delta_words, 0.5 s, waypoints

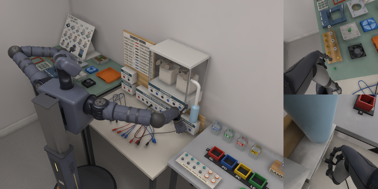R 290 1299 1283, -8 84 54, 62 47 -63, 1, tips 19 36 105, 23 59 108, 7 45 62, -10 43 56, -22 42 50. L -541 1076 1656, 51 85 -10, 75 -50 -44, 72, tips 15 12 123, 16 -106 124, 6 -44 74, -10 -40 66, -21 -39 60. Base. Camera 2133, 1 61 79, 100 -1 0

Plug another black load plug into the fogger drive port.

R right 12 up 1 away 18 cw 1 close 1t504525483i501476480m500500500r500500500l500500499 L right 0 close 1t500500500i500500500m500500500r500500499l499500501 B500500500
